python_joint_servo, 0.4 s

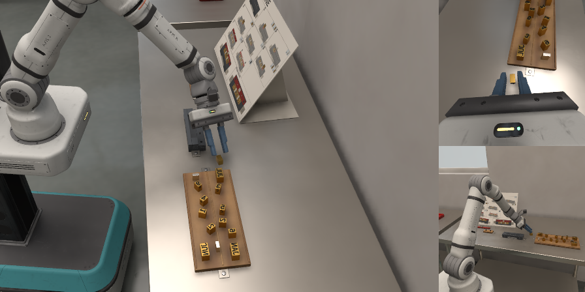R joints -2 30 109 -69 44 -60, 630 -129 43, 30 -64 -71, -90 -43 0, 23. Torso joints 406. Base. Camera 663 -1051 955, -3 72 -70, 100 6 3
arm.servo_j([-0.026, 0.520, 1.903, -1.197, 0.769, -1.055])
arm.gripper.move(0.023)
torso.move(0.406)
base.move(0.000, 0.000, 0.000)

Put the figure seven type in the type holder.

arm.servo_j([-0.025, 0.555, 1.911, -1.240, 0.753, -0.997])
